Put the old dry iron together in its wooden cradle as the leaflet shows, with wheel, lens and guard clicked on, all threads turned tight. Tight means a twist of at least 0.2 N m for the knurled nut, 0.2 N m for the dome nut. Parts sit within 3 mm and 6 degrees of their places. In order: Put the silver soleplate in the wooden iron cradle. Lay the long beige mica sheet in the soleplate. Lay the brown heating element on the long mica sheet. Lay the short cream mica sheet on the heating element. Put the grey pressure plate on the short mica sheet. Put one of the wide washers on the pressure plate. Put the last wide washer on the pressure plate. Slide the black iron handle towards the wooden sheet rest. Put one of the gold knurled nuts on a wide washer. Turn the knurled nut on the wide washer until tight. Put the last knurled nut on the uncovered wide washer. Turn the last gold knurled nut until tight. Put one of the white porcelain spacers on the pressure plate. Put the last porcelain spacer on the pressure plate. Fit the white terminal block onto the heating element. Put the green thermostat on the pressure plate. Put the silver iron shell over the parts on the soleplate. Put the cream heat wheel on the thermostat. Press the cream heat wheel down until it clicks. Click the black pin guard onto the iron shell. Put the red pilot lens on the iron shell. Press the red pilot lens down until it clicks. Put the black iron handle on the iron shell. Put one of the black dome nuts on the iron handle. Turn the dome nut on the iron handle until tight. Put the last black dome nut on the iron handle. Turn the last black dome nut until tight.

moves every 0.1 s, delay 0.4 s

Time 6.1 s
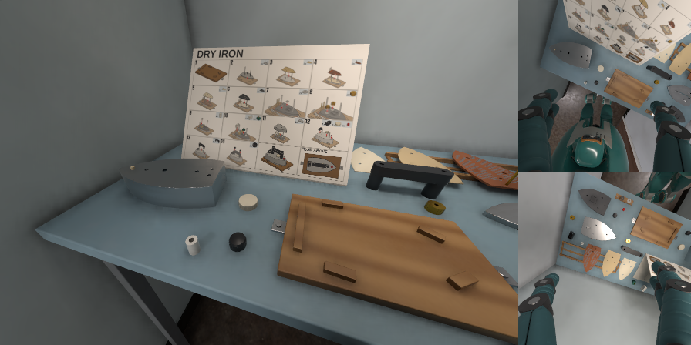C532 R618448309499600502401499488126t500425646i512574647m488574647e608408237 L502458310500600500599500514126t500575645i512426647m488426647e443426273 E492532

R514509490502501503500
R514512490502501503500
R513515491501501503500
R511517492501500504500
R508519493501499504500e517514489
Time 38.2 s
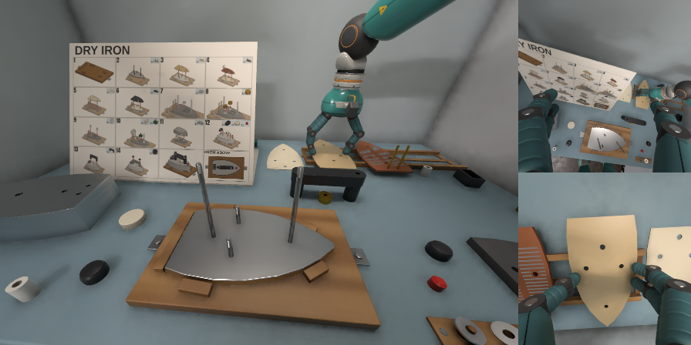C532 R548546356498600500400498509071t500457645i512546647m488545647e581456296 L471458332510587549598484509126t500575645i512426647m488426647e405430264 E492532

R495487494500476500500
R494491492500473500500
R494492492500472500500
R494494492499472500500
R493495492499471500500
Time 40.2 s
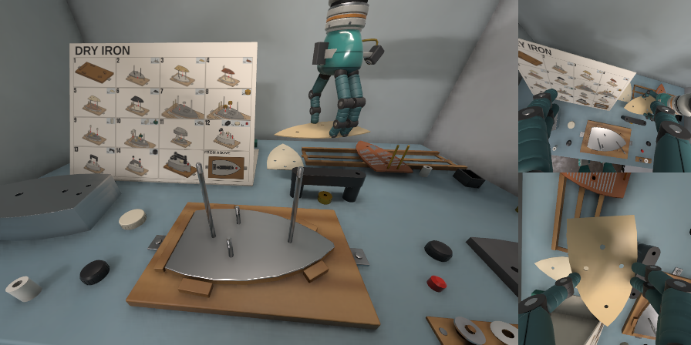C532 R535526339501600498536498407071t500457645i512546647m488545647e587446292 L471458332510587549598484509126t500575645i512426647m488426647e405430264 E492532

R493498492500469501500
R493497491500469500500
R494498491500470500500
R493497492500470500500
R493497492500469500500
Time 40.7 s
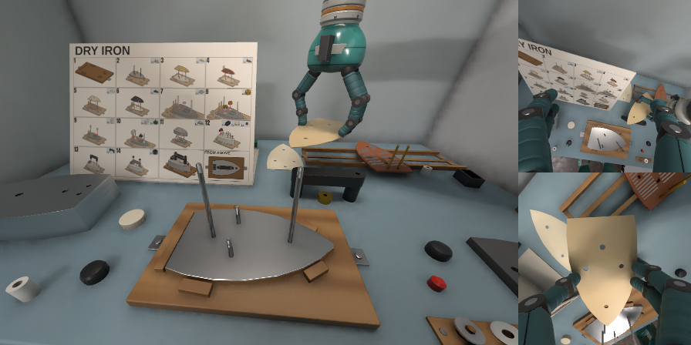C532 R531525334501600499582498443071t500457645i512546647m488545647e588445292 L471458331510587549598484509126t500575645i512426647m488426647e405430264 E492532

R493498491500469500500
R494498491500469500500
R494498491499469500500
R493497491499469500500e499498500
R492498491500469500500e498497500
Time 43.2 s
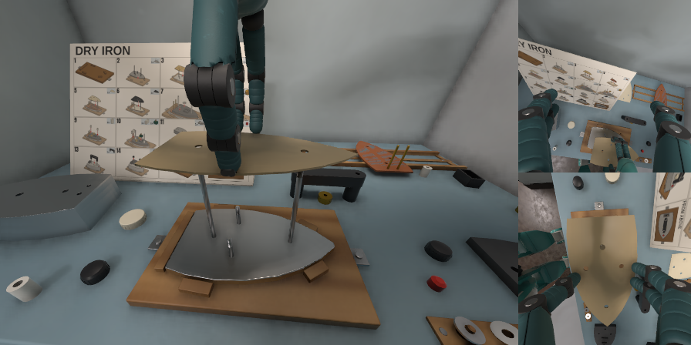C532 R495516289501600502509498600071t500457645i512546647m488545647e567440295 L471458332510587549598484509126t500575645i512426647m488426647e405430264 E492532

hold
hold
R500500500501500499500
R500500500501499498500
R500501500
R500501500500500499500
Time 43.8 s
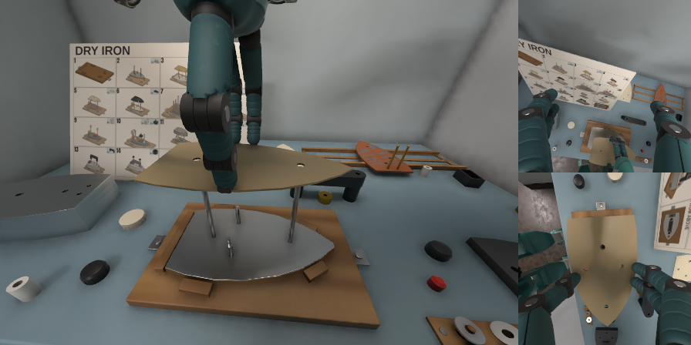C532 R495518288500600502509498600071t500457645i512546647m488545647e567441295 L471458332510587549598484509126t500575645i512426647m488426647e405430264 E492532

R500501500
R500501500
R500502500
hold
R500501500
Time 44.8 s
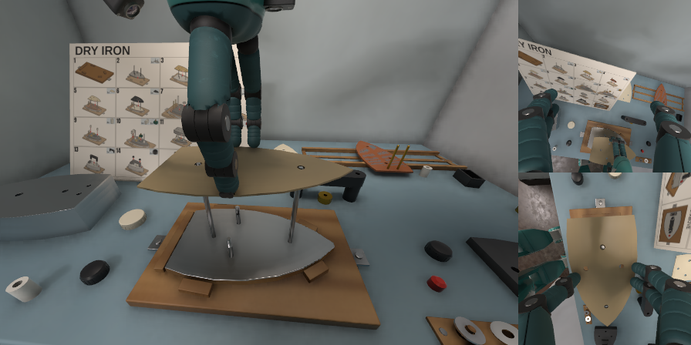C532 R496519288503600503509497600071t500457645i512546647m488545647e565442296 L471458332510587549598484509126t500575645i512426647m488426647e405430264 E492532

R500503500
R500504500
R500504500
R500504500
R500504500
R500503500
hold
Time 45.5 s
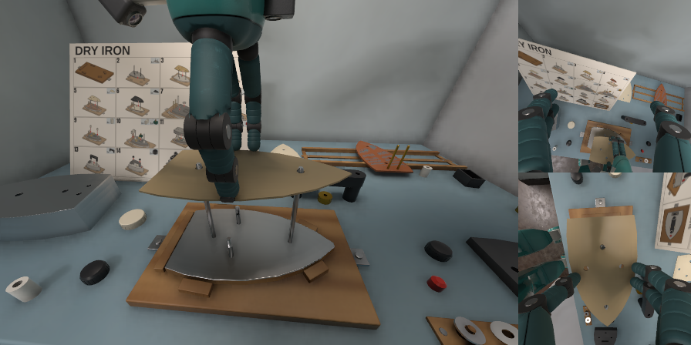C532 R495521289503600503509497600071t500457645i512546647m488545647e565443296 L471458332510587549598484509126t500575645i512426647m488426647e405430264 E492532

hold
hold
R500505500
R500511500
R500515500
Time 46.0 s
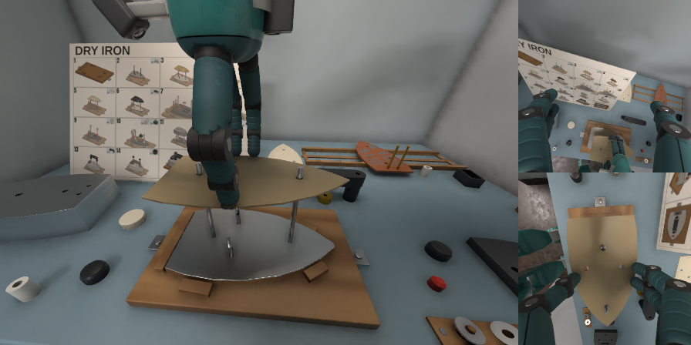C532 R495522289503600503509497600071t500457645i512546647m488545647e565443296 L471458332510587549598484509126t500575645i512426647m488426647e405430264 E492532

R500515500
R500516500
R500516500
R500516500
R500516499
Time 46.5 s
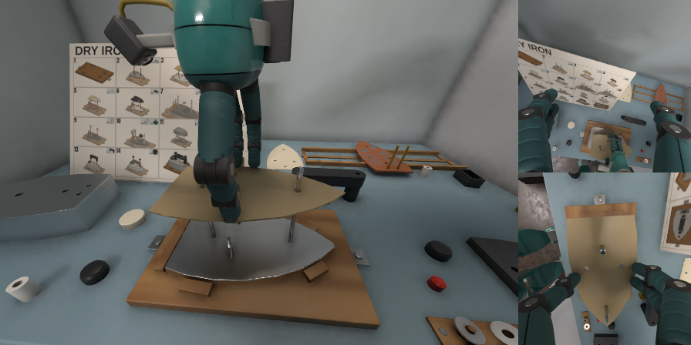C532 R495528289503600503509497600071t500457645i512546647m488545647e564447297 L471458332510587549598484509126t500575645i512426647m488426647e405430264 E492532

R500514500
R500510500e498503500
R500506500e499500500
hold
hold
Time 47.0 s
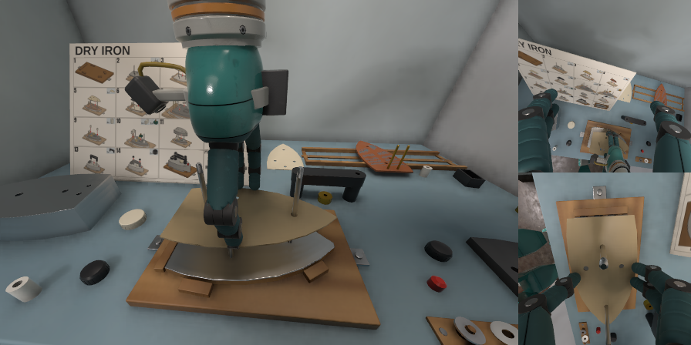C532 R495537289503600502509497600071t500457645i512546647m488545647e563452298 L471458332510587549598484509126t500575645i512426647m488426647e405430264 E492532

hold
hold
R501501500
R501502500
R500504500
R500505500
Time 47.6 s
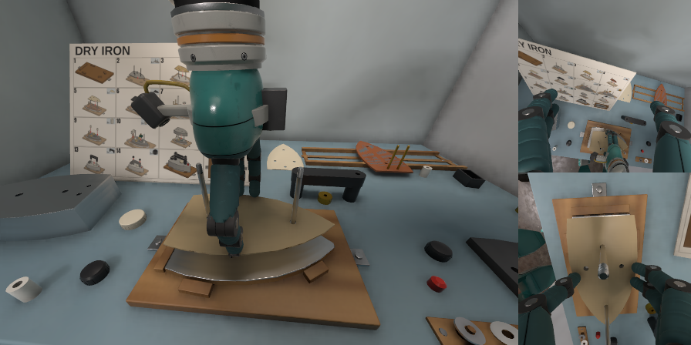C532 R495538289503600503509497600071t500457645i512546647m488545647e562453298 L471458332510587549598484509126t500575645i512426647m488426647e405430264 E492532

R500505500
R500504500
R500505500
R500505499
R500505499
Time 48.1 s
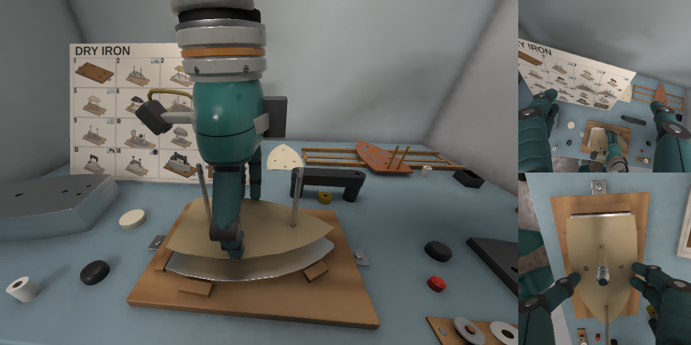C532 R496540289503600502509497600071t500457645i512546647m488545647e562454299 L471458332510587549598484509126t500575645i512426647m488426647e405430264 E492532

R500505500
R500505500
R500504500
R500504500
R500505500
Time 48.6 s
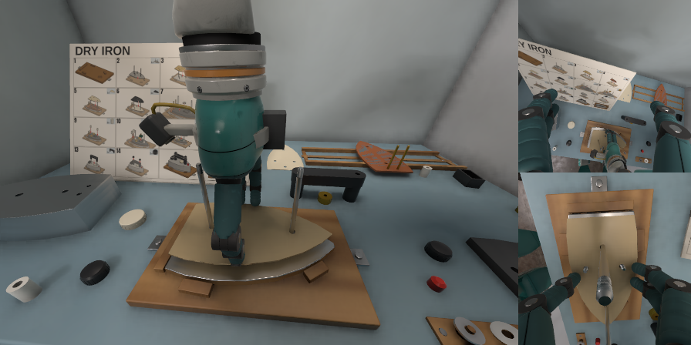C532 R496543289503600502509497600071t500457645i512546647m488545647e562456299 L471458332510587549598484509126t500575645i512426647m488426647e405430264 E492532

R500505500
R500505500
R500505500
R500504500
R500503500
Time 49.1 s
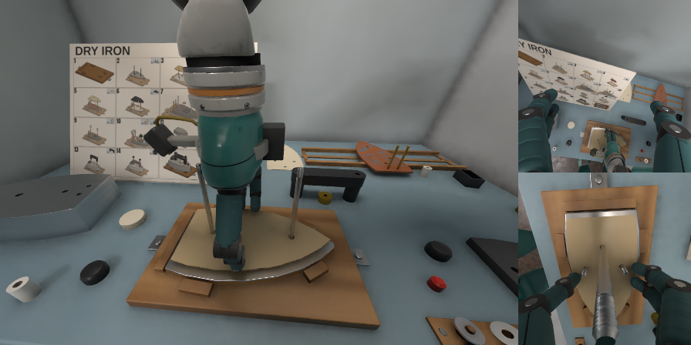C532 R496546288503600503509497600071t500457645i512546647m488545647e561458299 L471458332510587549598484509126t500575645i512426647m488426647e405430264 E492532

R500501500
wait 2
Rt500532493i500475497m500475496
Rt500518498i500485499m500485499
Rt500501500i500497500m500498500
Rt500495500i500501500m500502500
Rt500494500m500503500
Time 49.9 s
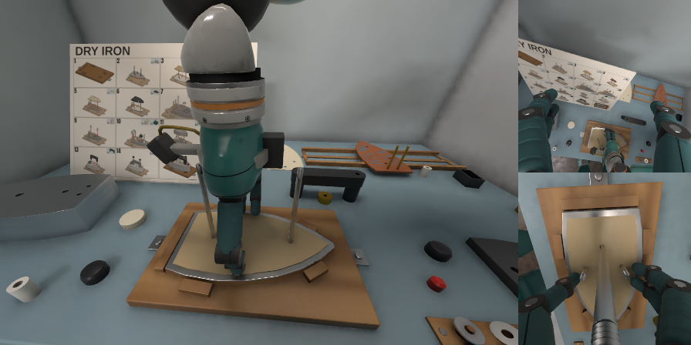C532 R496547289503600502509497600072t500456645i512546647m488545647e561459299 L471458332510587549598484509126t500575645i512426647m488426647e405430264 E492532

Rt500494500i500502500
Rt500494500
hold
Rt500495500
hold
R500497500t500497501
R500489500t500499501
R500482500t500502500
R500481500t500503500
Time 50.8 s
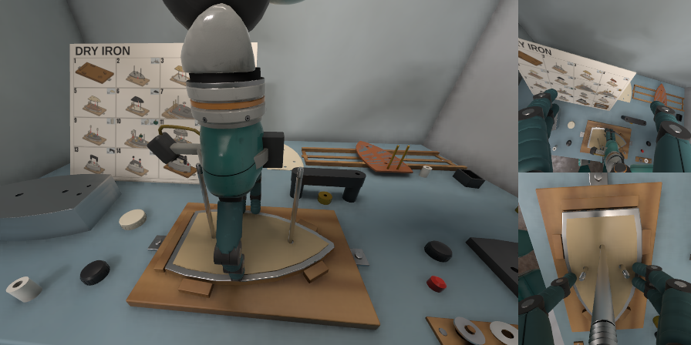C532 R496547289503600502509497600080t500449645i512547647m488547647e561459299 L471458332510587549598484509126t500575645i512426647m488426647e405430264 E492532

R500487500t500503500
R500494500t500502500i500499500
R500499500
hold
hold
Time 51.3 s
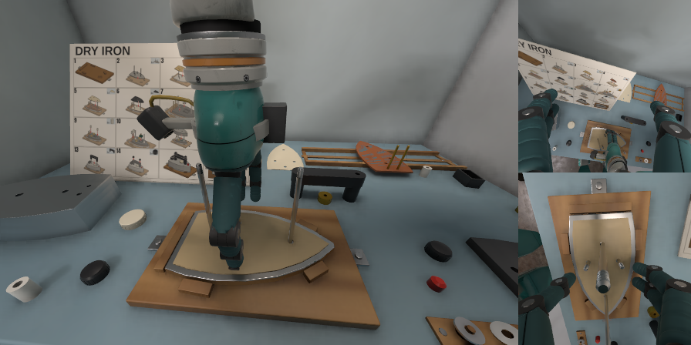C532 R496540289503600503509497600080t500451646i512547647m488547647e562454299 L471458332510587549598484509126t500575645i512426647m488426647e405430264 E492532

R503499505500502501500
R506497512500504501500
R512495523500508500500
R517493532500512500500
R523493537500515500500e523493497
R527494537500517500500
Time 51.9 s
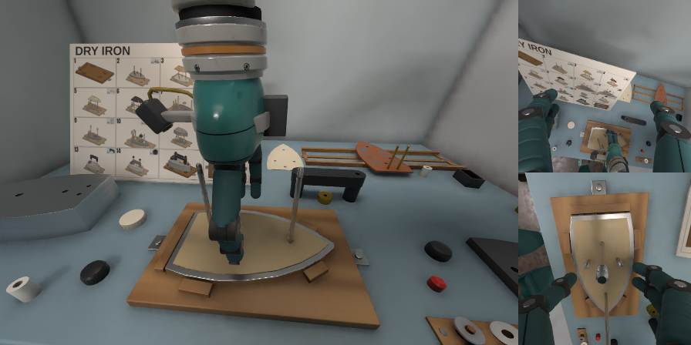C532 R496539290502600503511497599078t500452646i512547647m488547647e565454298 L471458332510587549598484509126t500575645i512426647m488426647e405430264 E492532

R531495534500518500500
R533496531500519500500
R535499529500519500500
R536500527500519500500
R537500526500520500500
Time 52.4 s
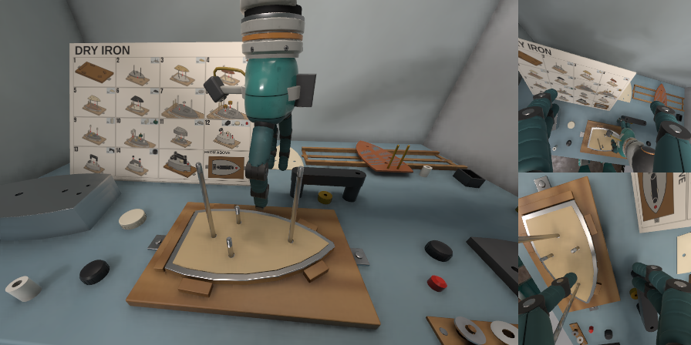C532 R508536308502600502536498593078t500452646i512547647m488547647e578451297 L471458332510587549598484509126t500575645i512426647m488426647e405430264 E492532

R537501526500520500500
R536501525500520500500
R536500525501520500500e516498492
R536500526501520500500
R535499526500520500500
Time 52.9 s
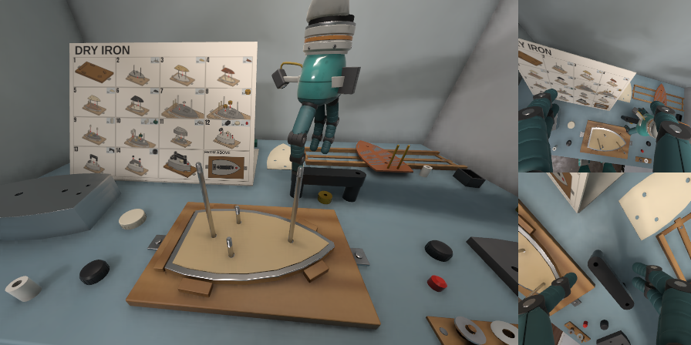C532 R528535323502600500568499574078t500452646i512547647m488547647e591452292 L471458332510587549598484509126t500575645i512426647m488426647e405430264 E492532

R536501525500520500500
R536500527501519500500
R537500527501519500500
R537500527500518500500
R538500527500517500500
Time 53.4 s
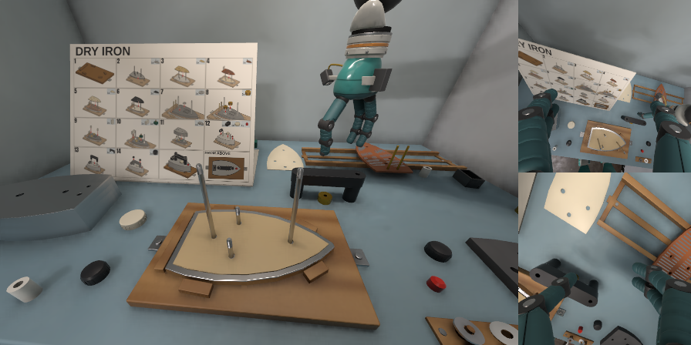C532 R548535337501600500591499543078t500452646i512547647m488547647e599453289 L471458332510587549598484509126t500575645i512426647m488426647e405430264 E492532

R537500526501517500500
R534500524501515500500
R528500520501511500500
R519500514501507500500
R512500508500504500500
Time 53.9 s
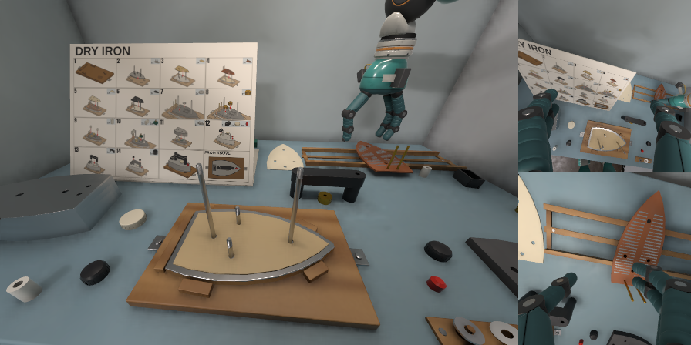C532 R568535351500600499600500509078t500452646i512547647m488547647e601457288 L471458332510587549598484509126t500575645i512426647m488426647e405430264 E492532

R505500504500502499500
hold
hold
R500500500
hold
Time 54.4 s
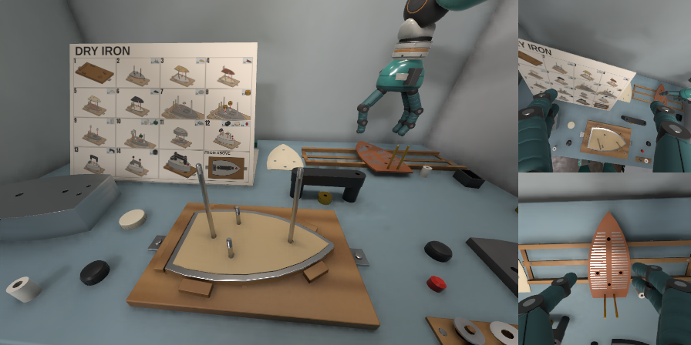C532 R580535359500600500600500493078t500452646i512547647m488547647e600460289 L471458332510587549598484509126t500575645i512426647m488426647e405430264 E492532

R501505500
R502512499
R502521499500501499500e498507502
R503527499e496509503
R502525499500501499500e496511503
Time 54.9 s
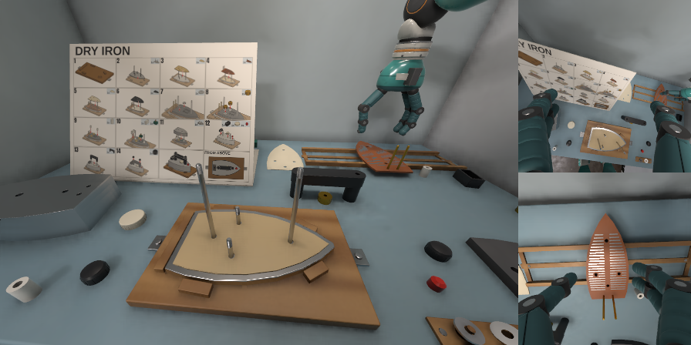C532 R580536359501600500600499492078t500452646i512547647m488547647e600460289 L471458332510587549598484509126t500575645i512426647m488426647e405430264 E492532

R502518499
R501513500
R500509500
hold
hold
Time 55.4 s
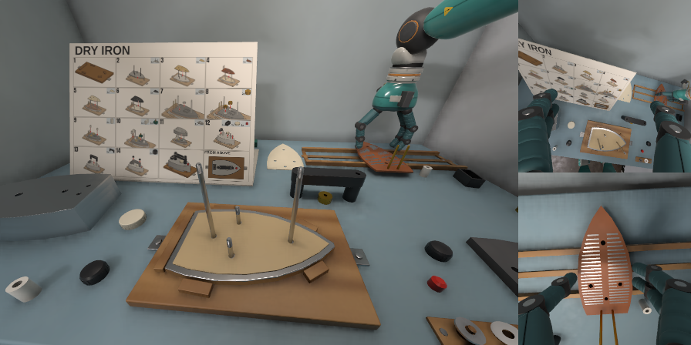C532 R581548359502600500600498491078t500452646i512547647m488547647e598465291 L471458331510587549598484509126t500575645i512426647m488426647e405430264 E492532

Rm500499500
R501501500
hold
R500502500
R500503500
hold
R500504500
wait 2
R501503499i500495500m500494500
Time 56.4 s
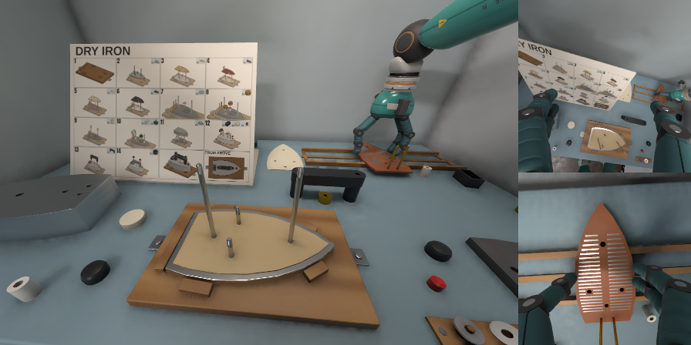C532 R581550359502600500600498491078t500452646i512547647m488548646e598467291 L471458332510587549598484509126t500575645i512426647m488426647e405430264 E492532

hold
Ri500495500
Ri500495500m500494500
R500502500i500495500
Ri500495500m500499500
Rt500513500i500492500m500490500
R499503500t500527497i500482498m500481499
Rt500537492i500474495m500472496
Rt500532493
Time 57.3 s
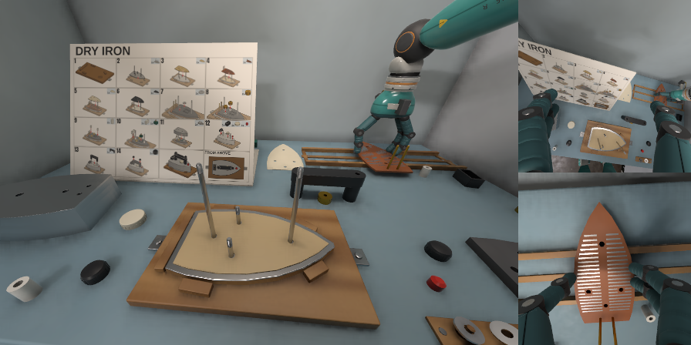C532 R582550359502600500600498491075t500450645i512541646m488545646e598467291 L471458332510587549598484509126t500575645i512426647m488426647e405430264 E492532

R499503500
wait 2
R500497500
R498493499
R494485495500502500500
R487480489500505500500
R478478481500510500500
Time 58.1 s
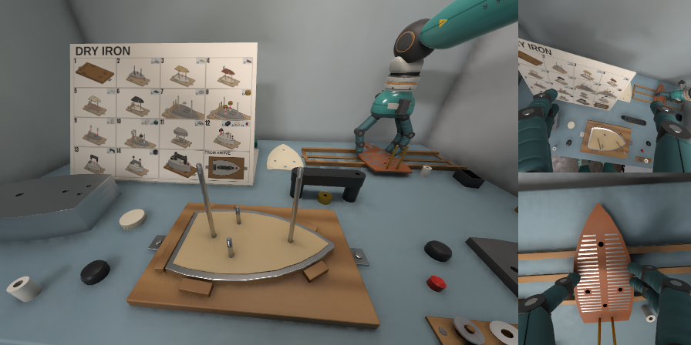C532 R582550359502600500600498491068t500456645i512540647m488543647e598467291 L471458332510587549598484509126t500575645i512426647m488426647e405430264 E492532

R470480474500514500500
R467482471500517500500
R467484470499518501500
R467484471499519501500
R468484472499519500500
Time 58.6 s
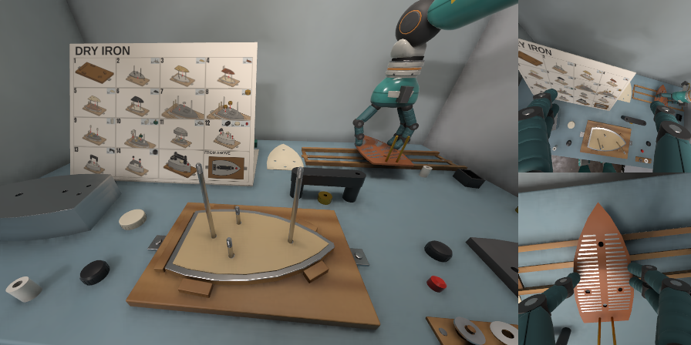C532 R574541353502600500598498480068t500456645i512540647m488543647e602457288 L471458331510587549598484509126t500575645i512426647m488426647e405430264 E492532

R468485472499520500500e495483499
R468485472500520500500
R469485472500520500500
R469484472499520501500
R469485472499520501500
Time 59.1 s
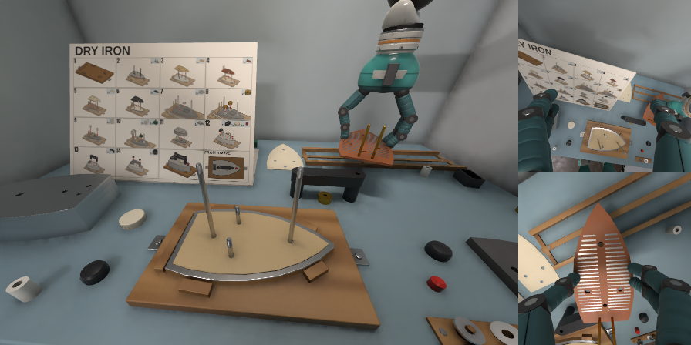C532 R556532337502600500585498448068t500456645i512540647m488543647e602448286 L471458332510587549598484509126t500575645i512426647m488426647e405430264 E492532

R469485473500520500500
R469485473500521500500
R468485472499521500500e482485503
R468485472499520500500e480484503
R469485472500519500500e479484502
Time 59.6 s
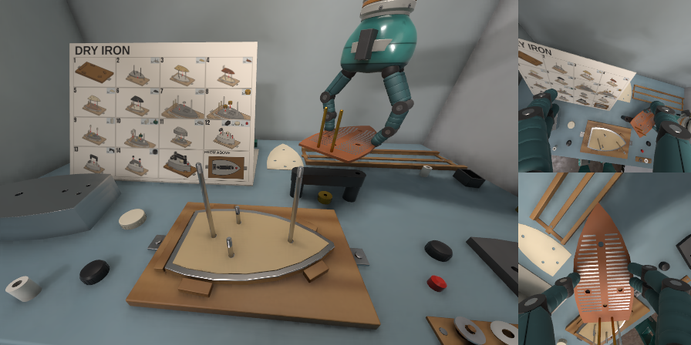C532 R539523321502600500560499420068t500456645i512540647m488543647e598440286 L471458332510587549598484509126t500575645i512426647m488426647e405430264 E492532

R468485472500519500500
R467483472499519500500
R467484470499518500500
R467484471500517500500
R469490473500515500500
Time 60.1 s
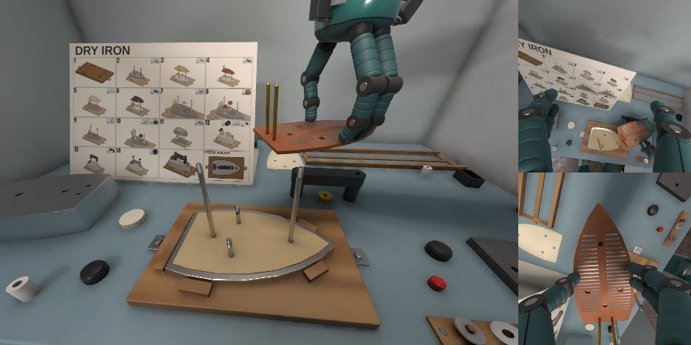C532 R522515306502600500526499404068t500456645i512540647m488543647e587432287 L471458332510587549598484509126t500575645i512426647m488426647e405430264 E492532

R473498476500512500500
R482511484499507501500e479498502
R490521491499503501500
R496521496
R500515499
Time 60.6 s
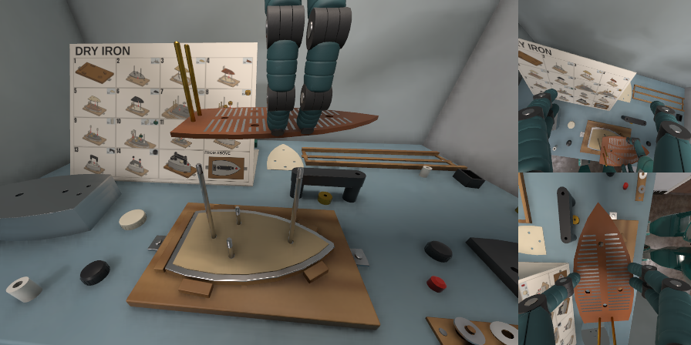C532 R504508291502600499495499400068t500456645i512540647m488543647e571425288 L471458332510587549598484509126t500575645i512426647m488426647e405430264 E492532

R501508500
hold
hold
hold
hold
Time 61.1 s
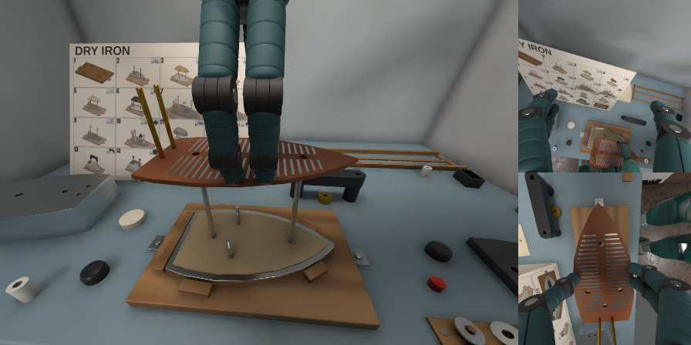C532 R500517287501600498491498400068t500456645i512540647m488543647e567428290 L471458332510587549598484509126t500575645i512426647m488426647e405430264 E492532

R499499501
hold
R500501501
hold
R500501500
R500501500
hold
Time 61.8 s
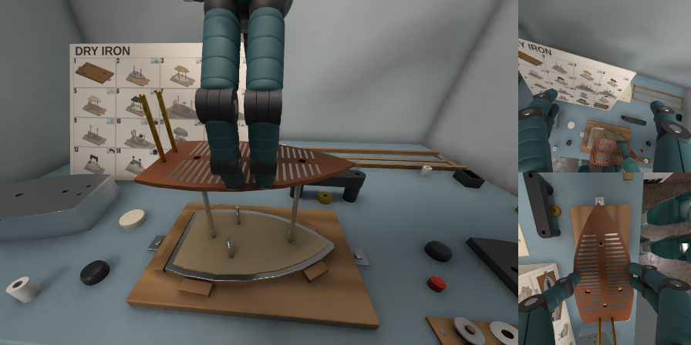C532 R500517287501600498491498400068t500456645i512540647m488543647e567428290 L471458332510587549598484509126t500575645i512426647m488426647e405430264 E492532

R500501500
R500501500
R500501500
hold
hold
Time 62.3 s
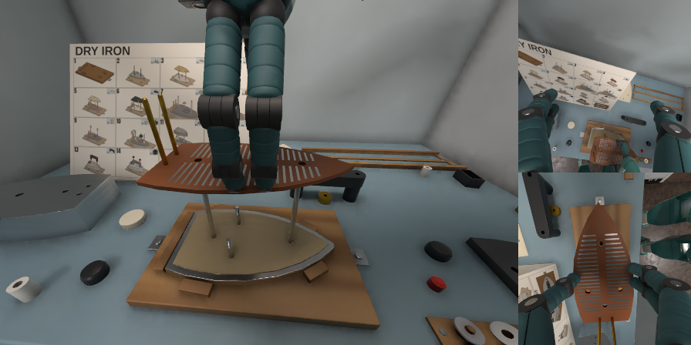C532 R500518287501600498491498400068t500456645i512540647m488543647e567428290 L471458332510587549598484509126t500575645i512426647m488426647e405430264 E492532

R500500500
R500502500
R500504500501500500500
R500504500
R500504499
R500504499
R500504500
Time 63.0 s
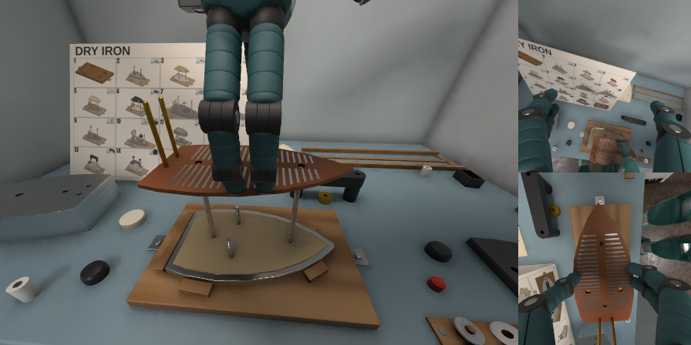C532 R500519288501600498491499400068t500456645i512540647m488543647e566429290 L471458332510587549598484509126t500575645i512426647m488426647e405430264 E492532

hold
hold
hold
R500505500
R500510500
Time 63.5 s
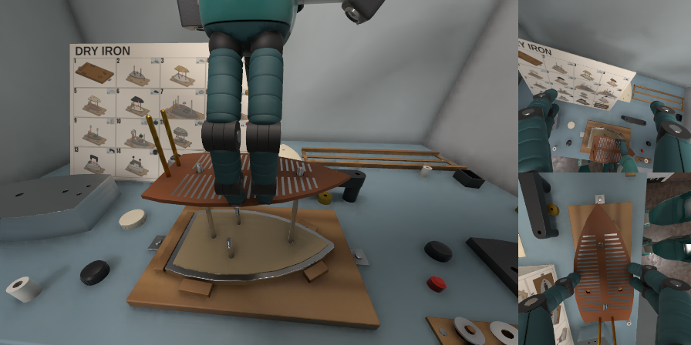C532 R500522287501600499491499400068t500457645i512540647m488543647e565430291 L471458332510587549598484509126t500575645i512426647m488426647e405430264 E492532

R500514500
R500515500
R501516499
R501516499
R500516500
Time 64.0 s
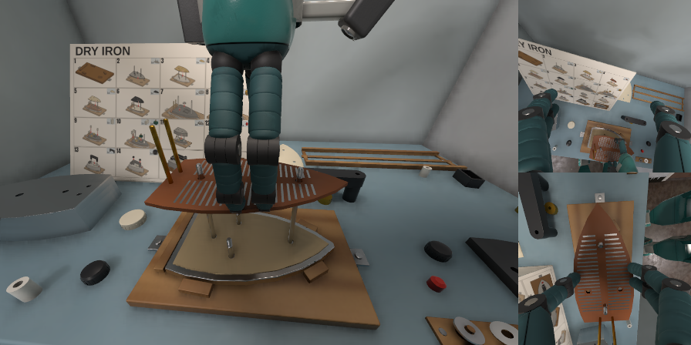C532 R500525287501600499491499400068t500457645i512540647m488543647e564432292 L471458332510587549598484509126t500575645i512426647m488426647e405430264 E492532

R500516500
R500513500
R500510500
hold
R500501500
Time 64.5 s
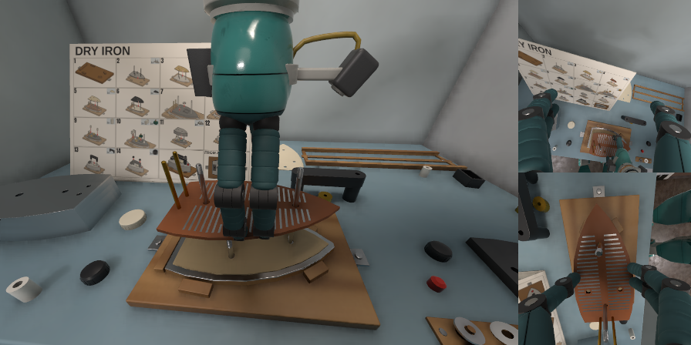C532 R500534287501600499491499400068t500457645i512540647m488543647e562437294 L471458332510587549598484509126t500575645i512426647m488426647e405430264 E492532

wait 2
R500501500
R500502500
R500503500499500500500
R500504500
R500505500
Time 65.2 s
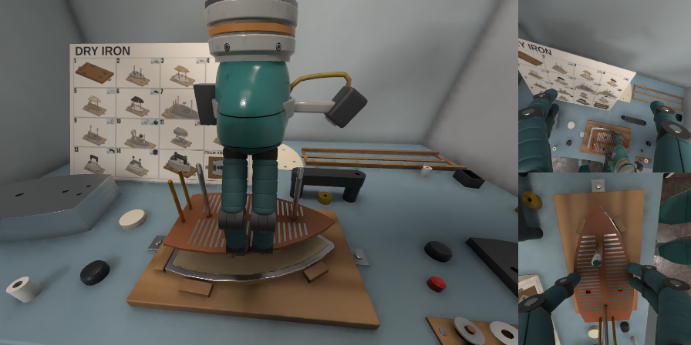C532 R500537287501600499491499400068t500456645i512540647m488543647e561439295 L471458332510587549598484509126t500575645i512426647m488426647e405430264 E492532

R500505500
R500505499
R500506499
R500506500
R500505500
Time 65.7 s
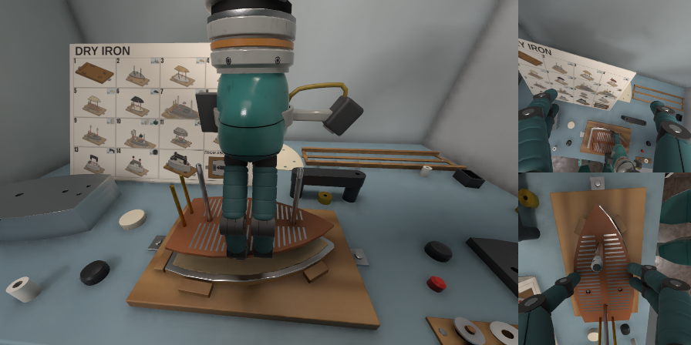C532 R500540287501600498491498400068t500456645i512540647m488543647e561441295 L471458332510587549598484509126t500575645i512426647m488426647e405430264 E492532

R500504500
R500505500
R500505500
R500505500
R500505500
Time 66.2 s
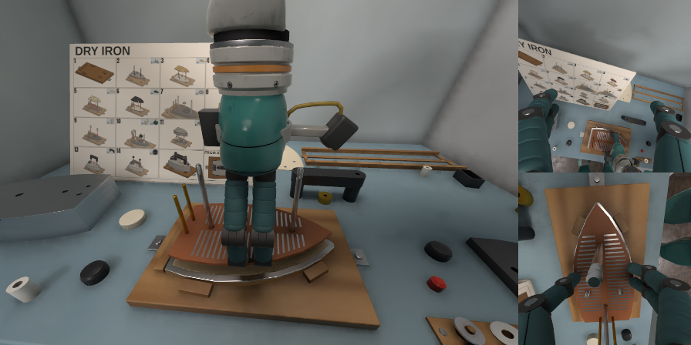C532 R500543287501600498491498400068t500456645i512540647m488543647e560443296 L471458332510587549598484509126t500575645i512426647m488426647e405430264 E492532

R500505500
R500504500
Re498498499
hold
R500500500
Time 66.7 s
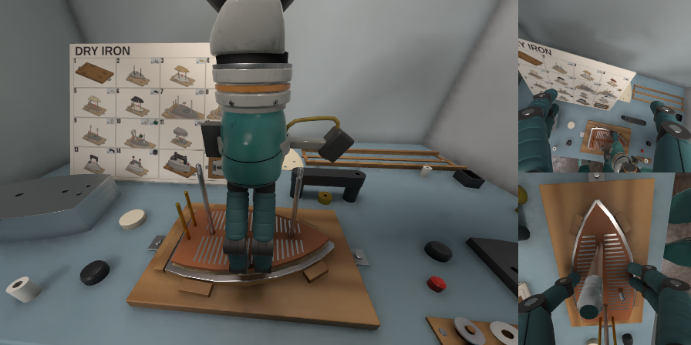C532 R500546287501600498491498400068t500456645i512540647m488543647e559445297 L471458332510587549598484509126t500575645i512426647m488426647e405430264 E492532

hold
hold
hold
hold
hold
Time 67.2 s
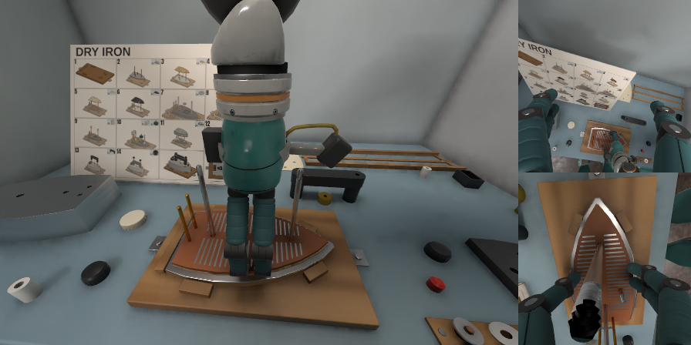C532 R500546287501600499491499400068t500456645i512540647m488543647e559444296 L471459332510587549598484509126t500575645i512426647m488426647e405430264 E492532

Rt500530493i500477495m500475496
Rt500519497i500487498m500484498
Rt500503500i500501500m500497500
Rt500496500i500507500m500504500
Rt500495500i500508500
Rt500494500m500505500
Rt500495500i500503500m500502500
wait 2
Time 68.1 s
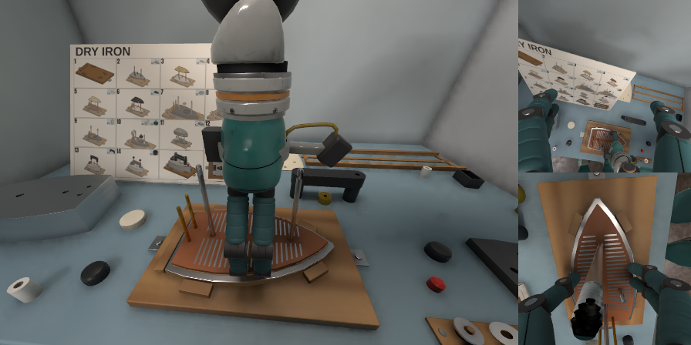C532 R500546287501600498491499400073t500454645i512544647m488545647e559444296 L471458332510587549598484509126t500575645i512426647m488426647e405430264 E492532

Rt500501500
R500497500
R500490500
R500483500t500501500
R501482499
R500485500
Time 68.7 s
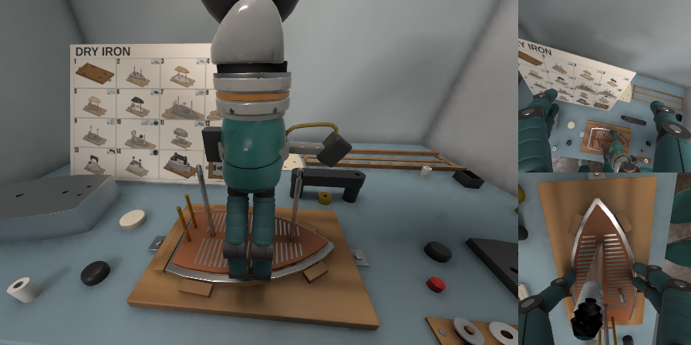C532 R500546287501600498491498400079t500451645i512547647m488547647e559444296 L471458332510587549598484509126t500575645i512426647m488426647e405430264 E492532

L500500500
R500498500
hold
hold
R500493501
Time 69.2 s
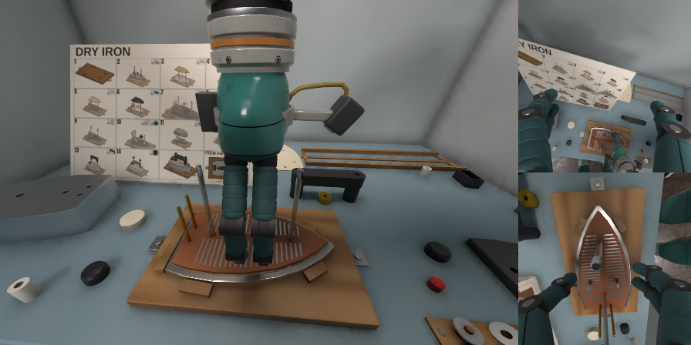C532 R500539287501600498491498400079t500451645i512547647m488547647e561440295 L471458332510587549598484509126t500575645i512426647m488426647e405430264 E492532

R501487503
R504486509500506500500
R508490516500513500500
R511494523500519500500
R513497526500524500500
R513499526501527500500
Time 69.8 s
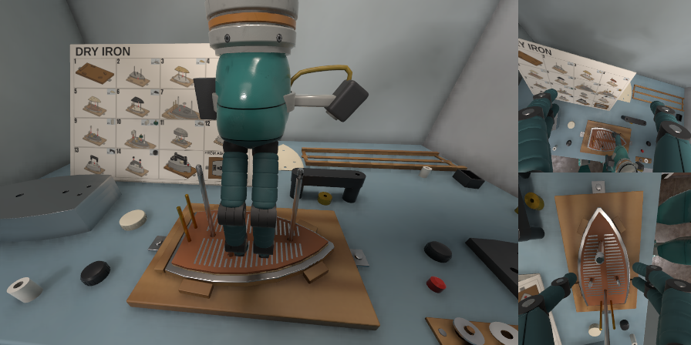C532 R500535288501600498490498401079t500451645i512547647m488547647e564437294 L471458331510587549598484509126t500575645i512426647m488426647e405430264 E492532

R513500526501528500500
R512500525500528500500
R512500524500528500500
R512500524501528500500
R512500524501528500500
